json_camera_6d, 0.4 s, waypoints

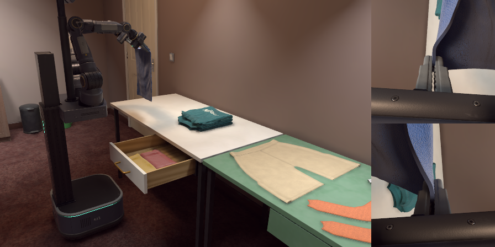R -270 -524 2034, 59 52 61, 59 -80 11, 3. L -402 -616 2217, 80 60 11, -58 80 -12, 3. Base. Camera 1491, 2 -94 -33
{"right": {"position": [-0.270, -0.524, 2.034], "rotation": [-0.551, -0.292, 0.782, 0.586, -0.803, 0.113], "gripper": 0.003}, "left": {"position": [-0.402, -0.616, 2.217], "rotation": [0.156, -0.033, -0.987, -0.585, 0.803, -0.119], "gripper": 0.003}, "base": [0.000, 0.000, 0.000]}

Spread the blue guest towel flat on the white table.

{"right": {"position": [-0.303, -0.498, 2.014], "rotation": [-0.558, -0.288, 0.779, 0.612, -0.776, 0.151], "gripper": 0.000}, "left": {"position": [-0.437, -0.591, 2.196], "rotation": [0.173, -0.056, -0.983, -0.611, 0.777, -0.152], "gripper": 0.001}, "base": [0.000, 0.000, 0.000]}
